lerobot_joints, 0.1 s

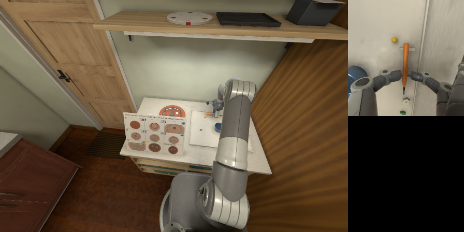R joints 9 58 -3 72 -10 55 -27, 734 -133 897, 5 0 -100, 100 -3 5, 18, tips 0 -22 158, 30 125 156, 0 20 160, -30 125 157. Torso joints 838. Base. Camera 16 164 1702, 63 6 -77, 10 -100 0
{"j1.pos": 9.4, "j2.pos": 57.9, "j3.pos": -3.5, "j4.pos": 72.4, "j5.pos": -9.9, "j6.pos": 55.1, "j7.pos": -27.5, "grip.pos": 12, "thumb_x.pos": 0.0, "thumb_y.pos": -21.9, "thumb_z.pos": 158.2, "index_x.pos": 30.3, "index_y.pos": 125.1, "index_z.pos": 156.5, "middle_x.pos": 0.0, "middle_y.pos": 19.5, "middle_z.pos": 160.0, "ring_x.pos": -30.3, "ring_y.pos": 124.8, "ring_z.pos": 156.5, "t1.pos": 838.5, "forward.pos": 0.0, "left.pos": 0.0, "turn_left.pos": 0.0}

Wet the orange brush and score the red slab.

{"j1.pos": 9.4, "j2.pos": 59.2, "j3.pos": -3.4, "j4.pos": 72.2, "j5.pos": -9.3, "j6.pos": 53.5, "j7.pos": -26.7, "grip.pos": 12, "thumb_x.pos": 0.0, "thumb_y.pos": -21.6, "thumb_z.pos": 158.1, "index_x.pos": 30.3, "index_y.pos": 124.1, "index_z.pos": 156.5, "middle_x.pos": 0.0, "middle_y.pos": 20.1, "middle_z.pos": 159.8, "ring_x.pos": -30.3, "ring_y.pos": 125.3, "ring_z.pos": 157.3, "t1.pos": 838.5, "forward.pos": 0.0, "left.pos": 0.0, "turn_left.pos": 0.0}
